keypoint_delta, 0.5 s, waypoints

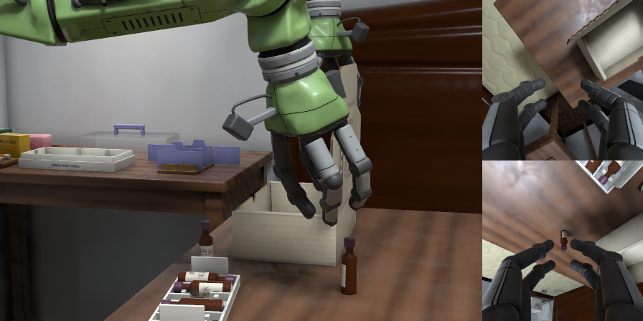R 97 177 823, 30 94 16, -49 1 87, 23, tips 18 -20 147, 18 19 146, -18 19 146, -18 -20 146. L 139 118 1256, 4 100 -6, -78 -1 -63, 52, tips 18 34 147, 18 -34 147, -18 -34 146, -18 34 147. Base. Camera 286, 0 16 99, 100 0 0

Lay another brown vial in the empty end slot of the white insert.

R501510504503499497498499505t500500500i500500500m500500500r500500500 L512499530511500489507499507t500500500i500500500m500499500r500501500 B500500500
